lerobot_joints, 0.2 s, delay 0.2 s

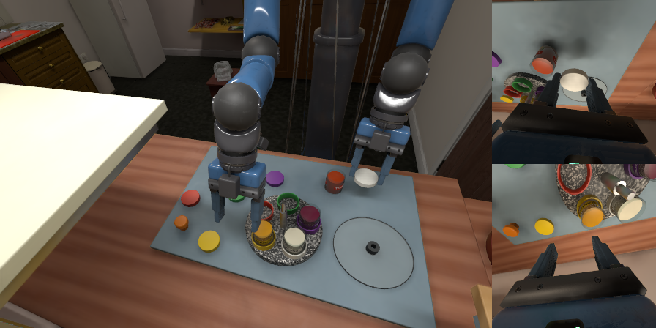R joints -10 33 74 -3 -87 11, 689 -124 128, 34 0 -94, 2 100 1, 67. L joints -14 -1 116 -1 -95 2, 481 121 96, 34 -7 -94, 20 98 0, 50. Torso joints 785. Base. Camera 920 16 553, -64 -29 -72, -31 94 -10
{"right_j1.pos": -9.8, "right_j2.pos": 32.7, "right_j3.pos": 73.7, "right_j4.pos": -3.4, "right_j5.pos": -86.9, "right_j6.pos": 10.8, "right_grip.pos": 72, "left_j1.pos": -13.5, "left_j2.pos": -0.8, "left_j3.pos": 115.5, "left_j4.pos": -0.6, "left_j5.pos": -94.6, "left_j6.pos": 1.6, "left_grip.pos": 54, "t1.pos": 785.3, "forward.pos": 0.0, "left.pos": 0.0, "turn_left.pos": 0.0}

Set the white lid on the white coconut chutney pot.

{"right_j1.pos": -1.9, "right_j2.pos": 32.5, "right_j3.pos": 66.8, "right_j4.pos": -0.5, "right_j5.pos": -79.4, "right_j6.pos": 0.8, "right_grip.pos": 72, "left_j1.pos": -20.7, "left_j2.pos": 13.7, "left_j3.pos": 103.2, "left_j4.pos": -8.4, "left_j5.pos": -98.4, "left_j6.pos": 22.4, "left_grip.pos": 43, "t1.pos": 785.3, "forward.pos": 0.0, "left.pos": 0.1, "turn_left.pos": 0.0}
